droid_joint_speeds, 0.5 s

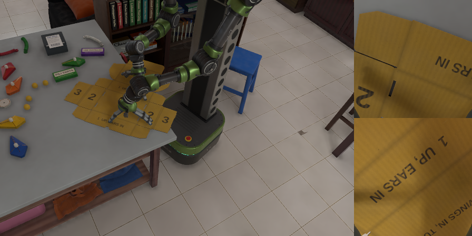R joints -13 -12 109 27 -77 106, 420 -118 759, 15 -16 -97, -15 -98 14, 126, tips 0 -107 123, 12 102 129, -12 102 129. L joints -18 17 76 11 -60 141, 601 62 761, 6 21 -98, 63 -76 -13, 126, tips 0 103 127, 12 -101 129, -12 -101 129. Torso joints 618. Base. Camera 1152 743 1886, -51 -38 -77, -68 73 9

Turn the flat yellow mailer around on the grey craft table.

[0.00, 0.01, -0.01, 0.01, -0.01, 0.00, 0.00, 0.000, 0.004, 0.003, 0.000, 0.000, 0.000, 0.000, 0.000, 0.000, 0.00, 0.00, 0.00, 0.00, 0.00, 0.00, 0.00, 0.000, 0.003, -0.001, 0.000, 0.000, 0.000, 0.000, 0.000, 0.000, 0.000, 0.000, 0.000, 0.000]
